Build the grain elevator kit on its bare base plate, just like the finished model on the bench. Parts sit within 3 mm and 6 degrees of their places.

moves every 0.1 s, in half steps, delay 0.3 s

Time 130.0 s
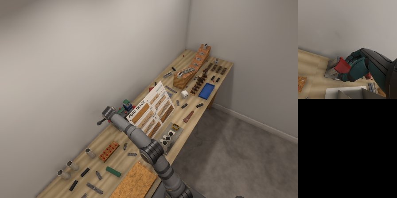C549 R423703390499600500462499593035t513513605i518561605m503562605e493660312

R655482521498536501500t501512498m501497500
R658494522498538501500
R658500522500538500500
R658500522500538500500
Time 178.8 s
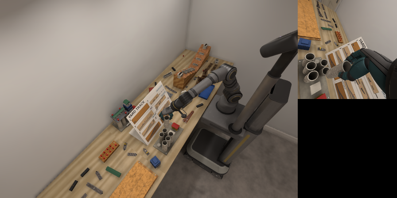C549 R508708380501600500400501500029t513517605i518559606m503559605e599656427

R467602459
R489628487499494503500
R497630499
R501606502
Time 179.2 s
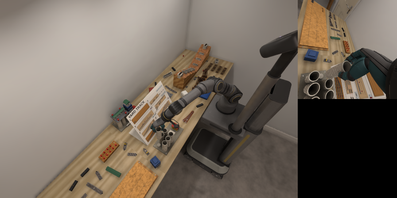C549 R497717366501600500401501486029t513517605i518559606m503559605e586670418

R501576502
R501538502
R501516504
hold
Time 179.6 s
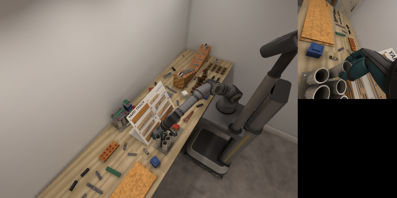C549 R496737365501600500401501484029t513517605i518559606m503559605e584673418

hold
hold
R504500505
R505504507
R505508509
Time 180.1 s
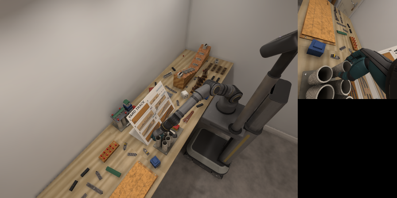C549 R496739365501600499401501484029t513517605i518559606m503559605e583673417

R503512507
R501514504
R501518502
R501518502
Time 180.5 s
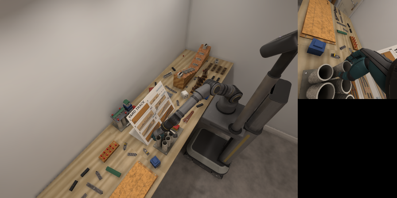C549 R497741366501600499401501484029t513517605i518559606m503559605e584673418

R501520504
hold
R501506502
hold
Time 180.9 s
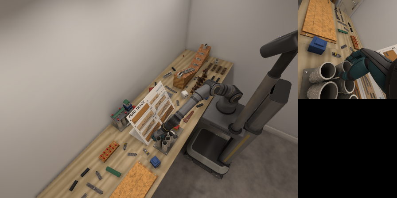C549 R497744366501600500401501484029t513517605i518559606m503559605e583674417

hold
Rt501506499i499496499m500499500
Rt501500500i500500501m500499500
Rt500499500i500501500m500501500
Rt500498500i500501500m500502500
Rt500498500i500502499m500503500
Rt500497500i500503500m500503500
Rt500494500i500508500m500507500
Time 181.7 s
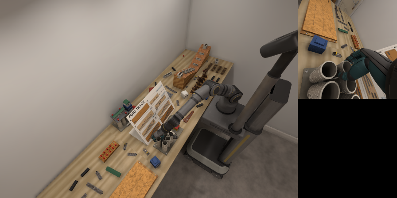C549 R497745366501600499401501484034t513515605i518561606m503561605e583674417

Rt500496500
Rm500505500
Ri500501500
hold
hold
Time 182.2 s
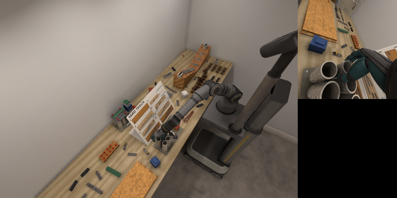C549 R497745366501600499401501484046t513510605i518569606m503568605e583674417

R501486502
R501466504
R498434522497508499500t500495500i500505500m500505500
R494406553495520498500t500490500i500511500m500510500
R491384583492532495500
R491376602489538493500m500506500
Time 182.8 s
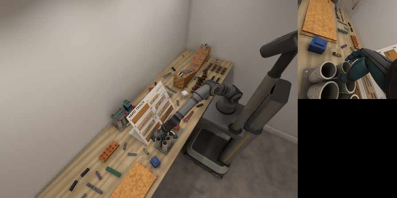C549 R497742366501600499401501484046t513510605i518569606m503569605e584672418

R490374609487542494500
R491374612488544496500
R491378617488544496500t500499500
R493384622486546497500
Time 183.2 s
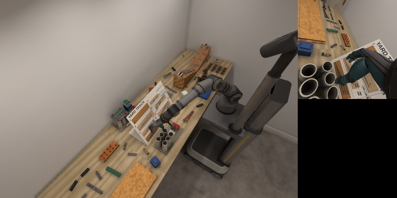C549 R496722380503600494400503503065t513501605i518579606m503578605e589664425

R494398632484548497500
R498416642483552500500
R500440654484554502500
R503464661484556502500
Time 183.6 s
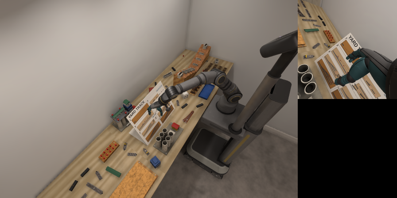C549 R494702399502599485405506529067t513499605i518579606m503579605e593660431

R505482667484556504500
R508492668485556506500
R508498670484556508500
R510500669484556508500e512498543
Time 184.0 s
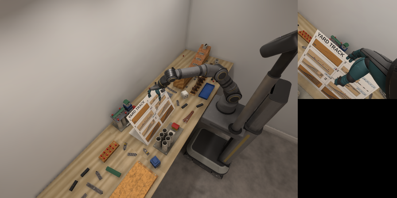C549 R494692425495597475419510557067t513499605i518579606m503579605e596657437

R510500667486556509500e505504543
R510500667487556511500
R509506665490556512500
R506514664490556512500
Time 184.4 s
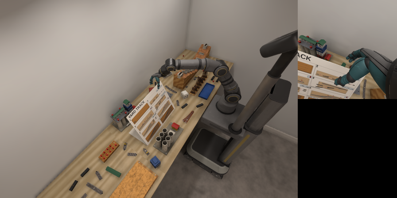C549 R495691454481593470442514580067t513499605i518579606m503579605e599656445

R500538652492550514500
R491572634493542511500
R482610601497530510500
R475636565498518505500
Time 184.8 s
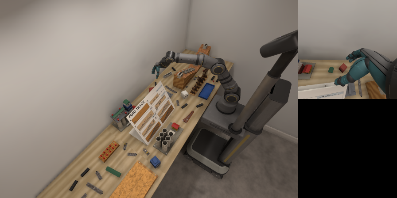C549 R496692483464589472470517594067t513499605i518579606m503579605e597660451

R469652537
R468658523
R468660516
R469658514
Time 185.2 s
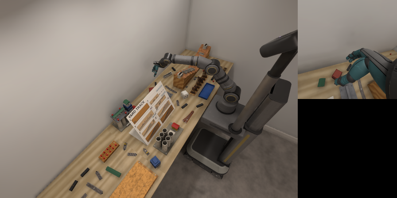C549 R492711500456587477486519597067t513499605i518579606m503579605e591666456

R476638511
R486608508
R495566504
R499532503
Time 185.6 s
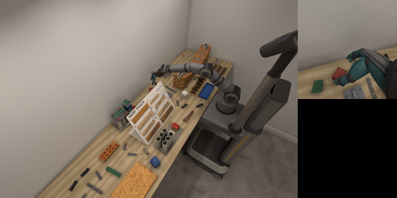C549 R486739503456587477486519597067t513499605i518579606m503579605e583678459

hold
R500500500
hold
hold
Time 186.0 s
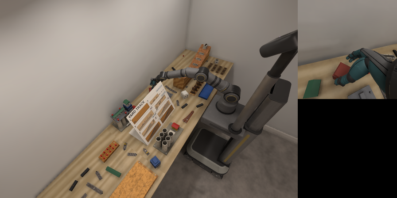C549 R485751504455587477486519597067t513499605i518579606m503579605e580682459

R501508502500494500500
R501520502500488500500
R501540502500486500500
R501554502501488502500t500502500i500499500m500497500
R502556499t500504500i500497500m500495500
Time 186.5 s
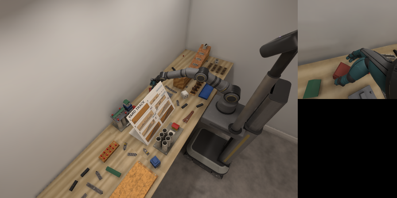C549 R485752503456587477485518597067t513499605i518579606m503579605e580683460

R503550501
R503530501t500504500i500497500m500495500
Rt500504500i500497500m500495500
R500502500t500504500m500495500
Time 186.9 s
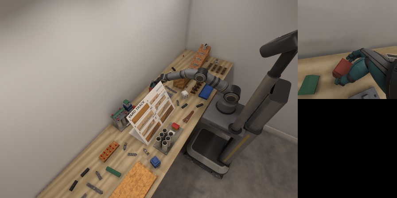C549 R485760503457586474478518596062t513502605i518578606m503576605e579686462

Rt500504500i500497500m500495500
Rt500499500i500497500m500500499
Rm500501500
Ri500497500
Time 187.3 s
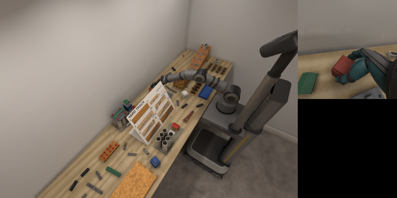C549 R485763503457586474478518596054t513505605i518574606m503571606e579687462

R501496502i500497500
R501482502
R501464502t500501500i500501500m500499500
R503452501t500506500i500498500m500498500
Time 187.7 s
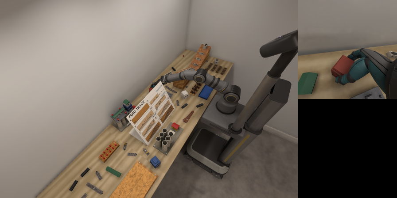C549 R485763503457586474478518596055t513504605i518571606m503572606e579688462

R502452499t500510500i500496499m500496499
R502466499t500512499i500494499m500496499
Rt500511499i500493499m500494499
R501494502t499501500i500497500m500496500
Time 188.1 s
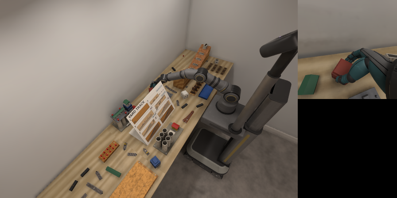C549 R485757504457586474478518596048t513508605i518569606m503570605e580684461

Rt499503500i500496500m500496500
Ri500496501m500496501
Rt500504500m500496500
Rt500503500i500496500m500496500
Rt500503500i500494500m500495500
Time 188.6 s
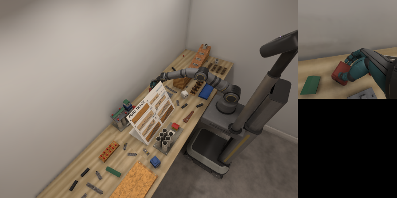C549 R485754503457586474478518596034t513516604i518562605m503564605e581683461

Rt500503500i500494500m500495500
Rt500504500i500495500m500495500
Ri500494500m500495500
Rt500504500i500494500m500495500
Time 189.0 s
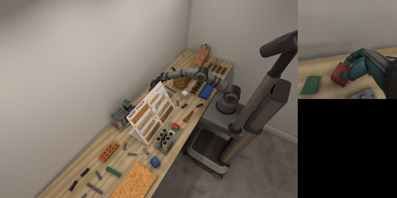C549 R485755503457586474478518596025t513520604i518557606m503559605e581683461

Rt500504500i500494500m500495500
Rt500504500i500494500m500495500
Rt500504500i500493500m500495500
Rt500504500m500495500
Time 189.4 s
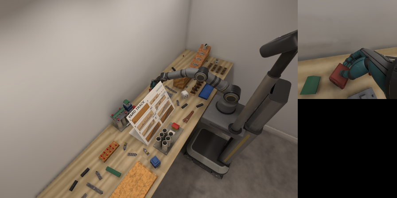C549 R485755503457586474478518596015t513524604i518550606m503553605e581683461

Rt500504500i500496499m500495500
Rt500504500m500495500
Rt500504500m500495500
Rt500505500
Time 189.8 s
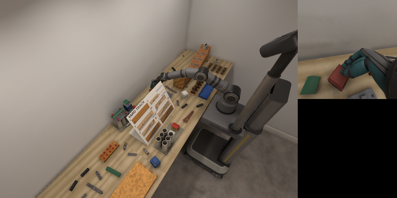C549 R485755503457586474478518596004t513529604i518543606m503547605e581683461

Rt500505500
Rt500503500
Rt500505498i499496499m500498499
R502494499501498502500t500502499i500498500m500501500
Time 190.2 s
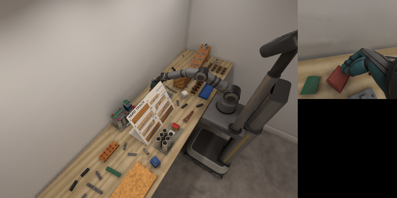C549 R485755503457586474478518596000t513533605i518542605m503542606e581683461

R500484496503496507500t500488501i500513502m500513502
R503468490508494516500t500472502i502532502m500528502
R504450483511490528500t500465500i500536500m500536500
R506454481511488530500
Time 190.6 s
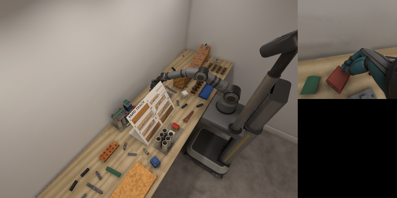C549 R485754503457586474478518596000t512534604i518543606m503542605e581682461

R505482485509490524500m500516498
R502510493i500512497
hold
hold
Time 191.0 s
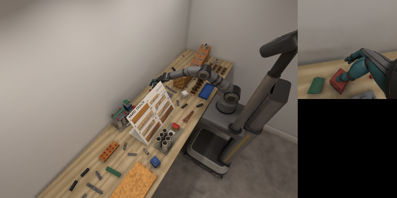C549 R485747501446580476470508595062t512501605i518574608m503578606e585674457

Ri500505498
R503500501i500504498
hold
hold
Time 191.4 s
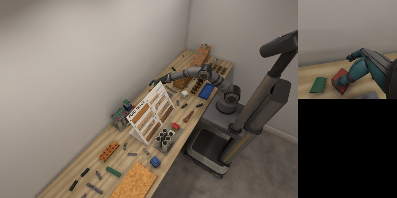C549 R485749500443579477469505595071t512497605i518581607m503582606e584675457

R502510495
R504524488
R504544483
R505556485t500502500m500498500
R504558492t500504500i500502499m500496500
R503546497t500504500i500502499m500496500
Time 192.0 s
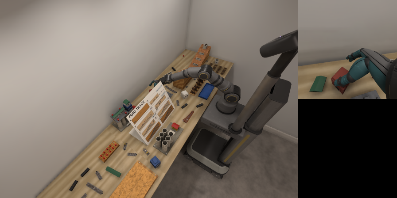C549 R485751499443579477469505595071t512497605i518581607m503582606e582676455

R503528501499502503500t500504500i500502499m500495500
Rt500504500m500495500
R501502502t500504500i500503498m500495500
Rt500504500i500508498m500495500
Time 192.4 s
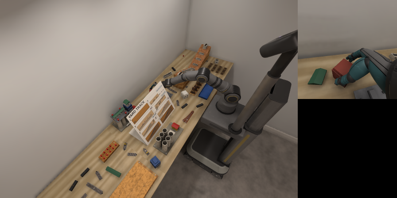C549 R486761497443579477469506595065t513501605i518579607m503578606e579680453

Rt500504500m500495500
Rt500504500m500495500
Rt500500499m500500499
R501496502t500504500i500498501m500499500
